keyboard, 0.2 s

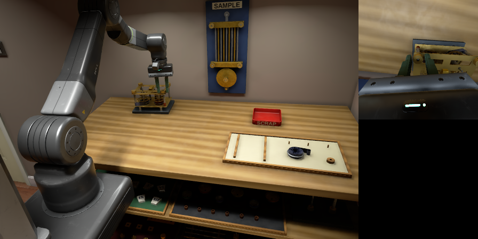R -116 469 1183, 0 100 0, -100 0 5, 30. Base. Camera 592, -4 47 88, 100 8 0

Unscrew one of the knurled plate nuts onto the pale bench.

> e26
